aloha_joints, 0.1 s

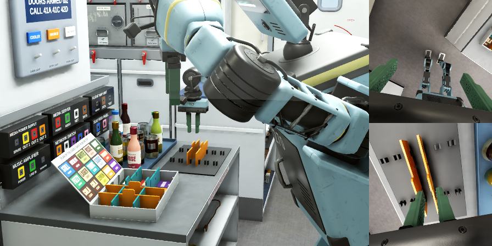R joints 103 106 -92 87 -88 81 -88, 263 -708 122, -1 0 -100, 93 -36 0, 20. L joints 135 35 -72 101 118 -115 76, 401 163 435, 0 0 -100, 0 -100 0, 110. Torso joints 454. Base. Camera 471 1219 639, -9 -97 -25, -100 9 0
[2.353, 0.612, -1.258, 1.763, 2.058, -2.013, 1.323, 1.00, 1.805, 1.845, -1.612, 1.520, -1.533, 1.413, -1.531, 0.19, 0.454, 0.000, 0.000, 0.000]

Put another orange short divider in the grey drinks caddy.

[2.353, 0.611, -1.258, 1.763, 2.058, -2.013, 1.323, 1.00, 1.787, 1.836, -1.652, 1.506, -1.511, 1.356, -1.542, 0.19, 0.454, 0.000, 0.000, 0.000]
